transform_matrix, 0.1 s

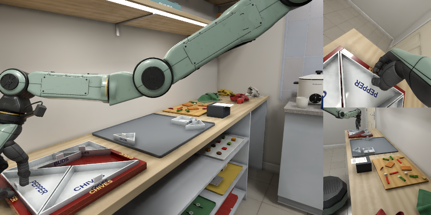R 576 523 48, 1 -26 -96, 1 96 -26, 17, tips 19 38 148, 30 74 149, 7 74 149, -13 51 70. Base. Camera -2 628 333, 61 -76 -21, -78 -62 -4
matrix: -1.000 0.006 0.008 0.576 0.003 0.965 -0.263 0.523 -0.009 -0.263 -0.965 0.048; gripper: 0.017; thumb: 0.019 0.038 0.148; index: 0.030 0.074 0.149; middle: 0.007 0.074 0.149; ring: -0.013 0.051 0.070
base: 0.000 0.000 0.000

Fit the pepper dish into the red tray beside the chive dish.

matrix: -1.000 0.005 0.008 0.576 0.003 0.964 -0.265 0.524 -0.009 -0.264 -0.964 0.048; gripper: 0.022; thumb: 0.020 0.036 0.149; index: 0.031 0.081 0.150; middle: 0.008 0.075 0.150; ring: -0.013 0.050 0.076
